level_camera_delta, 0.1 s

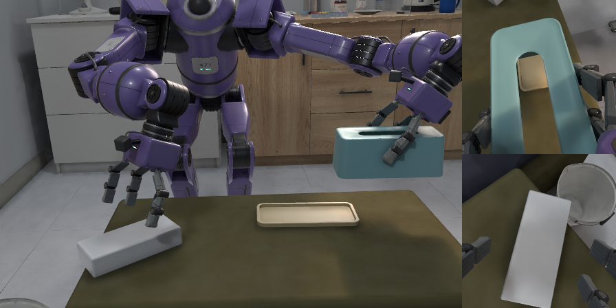R -214 428 848, -32 91 -26, -62 0 78, 128. L 326 350 981, -59 81 2, 3 0 100, 99. Camera 512, -1 34 94, 100 4 0

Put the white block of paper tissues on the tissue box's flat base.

R496503499500504501501 L500499500500500500483
